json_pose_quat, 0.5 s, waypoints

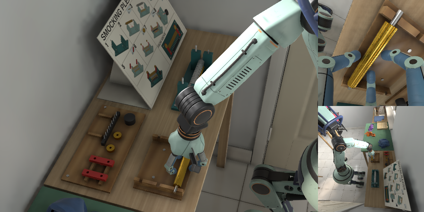R 376 229 24, 13 0 -99, 99 0 13, 43, tips 0 -30 146, 25 15 147, -25 15 147. Base. Camera 171 927 1051, 24 -64 -73, -95 -31 -4
{"arm": {"position": [0.376, 0.229, 0.024], "rotation": [0.049, 0.704, 0.707, 0.047], "gripper": 0.043, "thumb": [0.000, -0.030, 0.146], "index": [0.025, 0.015, 0.147], "middle": [-0.025, 0.015, 0.147]}, "base": [0.000, 0.000, 0.000]}

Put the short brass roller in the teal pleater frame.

{"arm": {"position": [0.376, 0.228, 0.024], "gripper": 0.021, "thumb": [0.000, -0.020, 0.146], "index": [0.014, 0.008, 0.147], "middle": [-0.014, 0.008, 0.147]}, "base": [-0.001, 0.000, 0.000]}
